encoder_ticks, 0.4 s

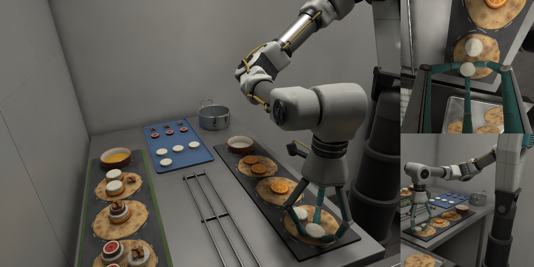R joints 52 7 -74 88 -128 98 93, 399 136 29, 0 0 -100, -94 34 0, 38, tips 0 -25 199, 22 13 200, -22 14 200. Torso joints 531. Base. Camera 757 447 499, -30 -84 -45, -93 37 -7
2644,2124,1210,3051,588,3158,3105,38,0,-25,199,22,13,200,-22,14,200,531,0,0,2048

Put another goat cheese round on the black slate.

2651,2123,1215,3057,594,3168,3108,43,0,-28,199,24,14,200,-25,14,200,531,0,0,2048
